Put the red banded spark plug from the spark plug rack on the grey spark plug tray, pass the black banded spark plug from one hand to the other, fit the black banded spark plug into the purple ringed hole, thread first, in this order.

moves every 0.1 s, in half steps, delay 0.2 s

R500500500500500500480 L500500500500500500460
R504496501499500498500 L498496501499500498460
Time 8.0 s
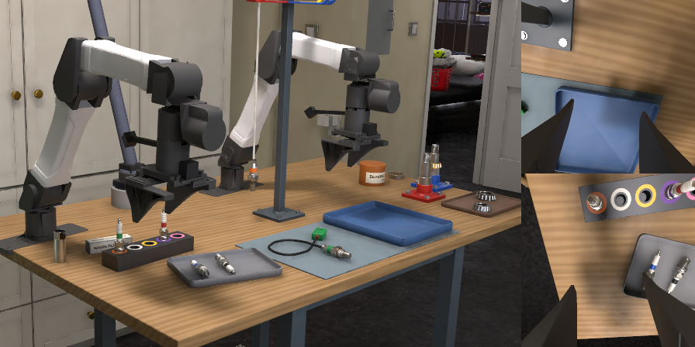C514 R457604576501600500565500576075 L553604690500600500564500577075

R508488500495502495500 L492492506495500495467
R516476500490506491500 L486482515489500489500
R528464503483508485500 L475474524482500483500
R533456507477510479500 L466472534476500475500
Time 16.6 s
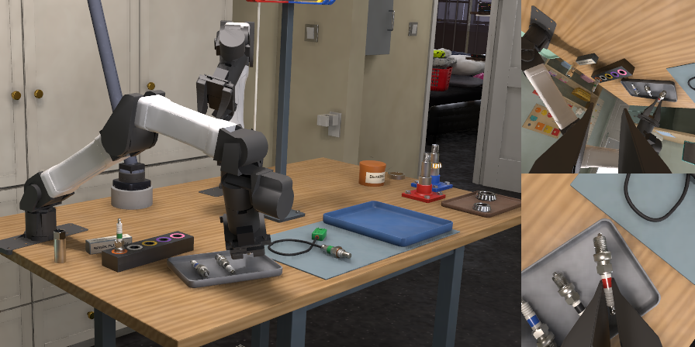C514 R501625594519591536598478502009 L472581669467566433594532485033

R502502501
hold
hold
R501502502
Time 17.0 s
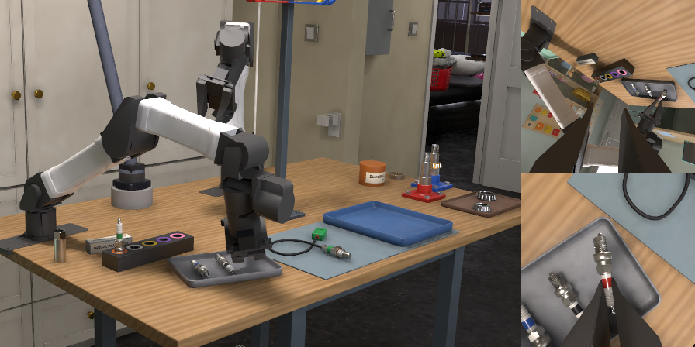C514 R501625593520591535598478502009 L472581669467566433594532485033

R501504502
R499510502
R499514504
R501516504
R501514502
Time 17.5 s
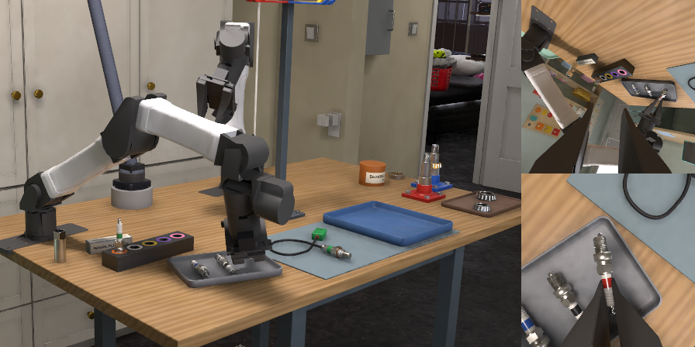C514 R501627593520591536598478502009 L472581669467566433594532485033

R501508502
R501504504502500499521
hold
hold
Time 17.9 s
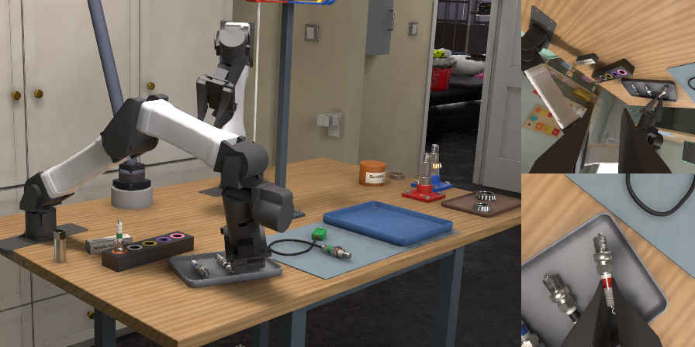C514 R501629594520591536598478502009 L472581669467566433594532485033

hold
hold
hold
hold
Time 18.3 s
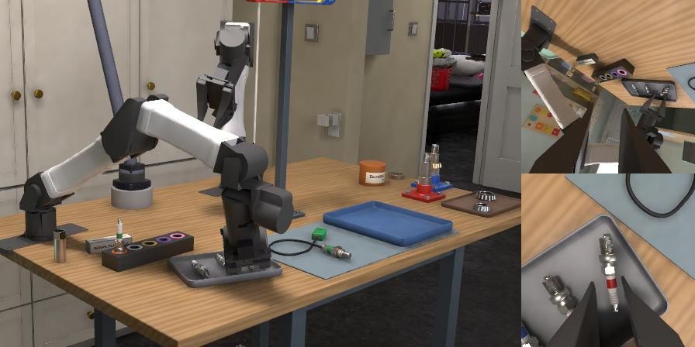C514 R501629594520591537598478502030 L472581669467566433594532485033

hold
R500494500 L492502492501502502500
R500486500500500500514 L484504481505504505500
R500472500496498501500 L473508468508508510500
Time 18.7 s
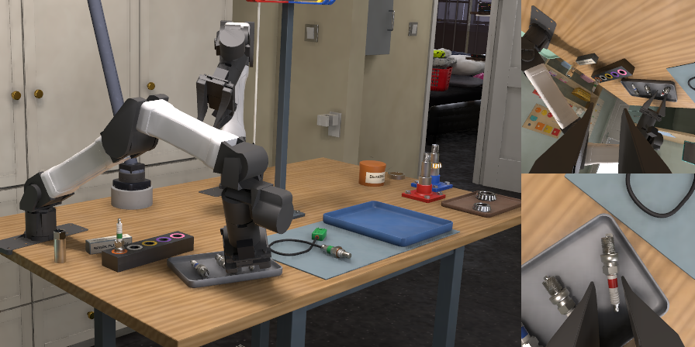C514 R501629594520591537598478502030 L472581669467566433594532485033

R497460497492496500500 L465512460510512515500
R491454495483492502500 L459516454512514518500
R484452498476488504500 L460516458510512515500
R480458499470484504500 L468514466509510513500
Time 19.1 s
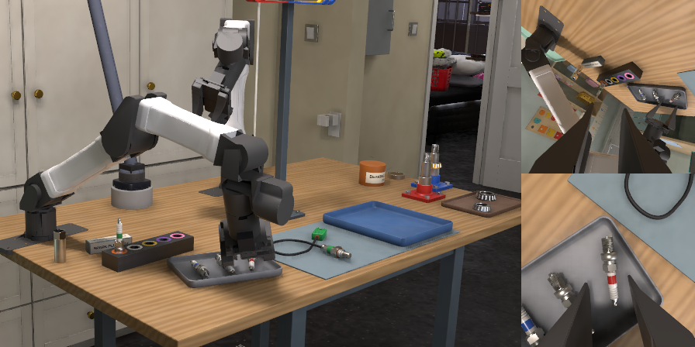C514 R501624594519592534598478504044 L467583662458567439590540482033

R476466498465480505500 L477510477506506510500
R471478498464478505500 L485506486505504505500
R469492498463478507500 L492502492
R469506498463478507500
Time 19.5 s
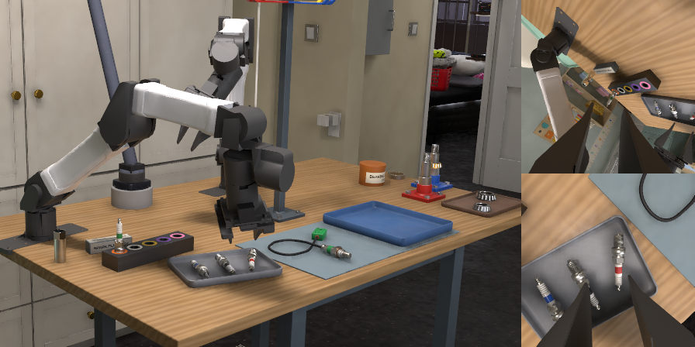C514 R497617594513598517597484519044 L461585657450566445586547479033

R469518498465480505500 L498500499
R473526499470482504500
R478530498474484503500
R484526498481488503500
